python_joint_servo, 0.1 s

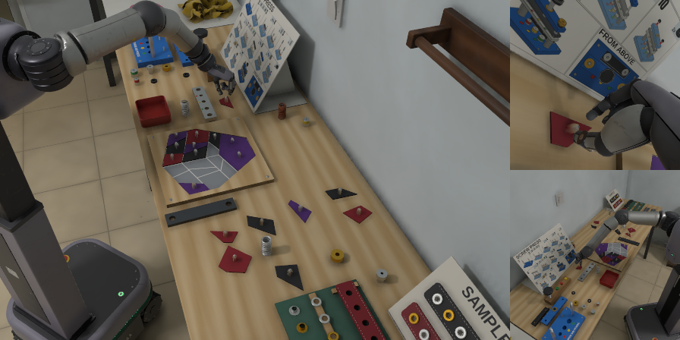R joints 99 17 23 62 92 50 -65, 612 -275 36, 0 0 -100, 43 -90 0, 9, tips 12 24 105, 13 54 105, 6 37 62, -8 34 55. Torso joints 824. Base. Camera -548 -1106 1002, 62 39 -68, 52 -85 -1
arm.servo_j([1.729, 0.304, 0.396, 1.078, 1.600, 0.870, -1.126])
arm.gripper.move(0.009)
arm.move_thumb(0.012, 0.024, 0.105)
arm.move_index(0.013, 0.054, 0.105)
arm.move_middle(0.006, 0.037, 0.062)
arm.move_ring(-0.008, 0.034, 0.055)
torso.move(0.824)
base.move(0.000, 0.000, 0.000)

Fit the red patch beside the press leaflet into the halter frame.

arm.servo_j([1.664, 0.290, 0.398, 1.020, 1.594, 0.850, -1.120])
arm.gripper.move(0.010)
arm.move_thumb(0.012, 0.023, 0.105)
arm.move_index(0.012, 0.054, 0.105)
arm.move_middle(0.006, 0.036, 0.061)
